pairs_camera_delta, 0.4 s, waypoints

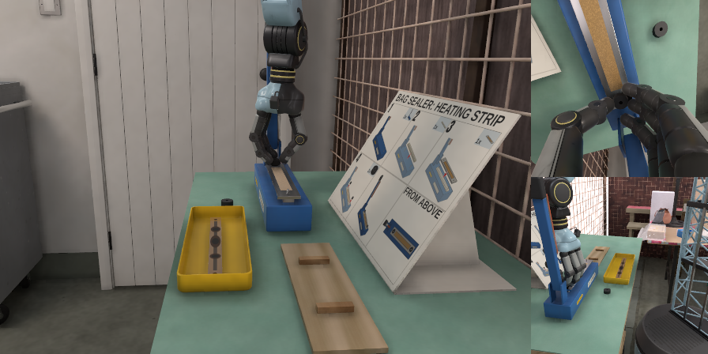R 27 -56 1082, -7 96 28, -97 -13 21, 22, tips 0 -21 175, 30 12 176, 0 24 178, -30 13 176. Camera 1094, 2 -96 -27

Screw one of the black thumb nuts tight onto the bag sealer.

position x=-1 y=-5 z=-2 rotation rx=+0.0 ry=-0.4 rz=+0.1 grip=+4 thumb thumb_x=+0 thumb_y=-2 thumb_z=+0 index index_x=+0 index_y=+2 index_z=+0 middle middle_x=+0 middle_y=+2 middle_z=+0 ring ring_x=+0 ring_y=+4 ring_z=+0
